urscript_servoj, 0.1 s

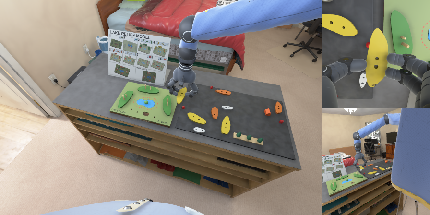R joints 104 16 -117 102 -65 9 94, 726 18 103, 0 0 -100, 15 99 0, 35, tips 0 -29 159, 15 28 160, -15 29 160. Torso joints 767. Base. Camera 132 12 717, 61 13 -78, 20 -98 0
servoj([1.8238, 0.2787, -2.0363, 1.7814, -1.1392, 0.1544, 1.6330])
rq_move(197)
set_thumb([0.000, -0.029, 0.159])
set_index([0.015, 0.028, 0.160])
set_middle([-0.015, 0.029, 0.160])
set_torso([0.767])
set_base([0.000, 0.000, 0.0000])

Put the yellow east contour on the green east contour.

servoj([1.8242, 0.2272, -2.0352, 1.7795, -1.1271, 0.1575, 1.5184])
rq_move(221)
set_thumb([0.000, -0.023, 0.156])
set_index([0.015, 0.024, 0.159])
set_middle([-0.015, 0.024, 0.159])
set_base([0.000, 0.000, -0.0003])
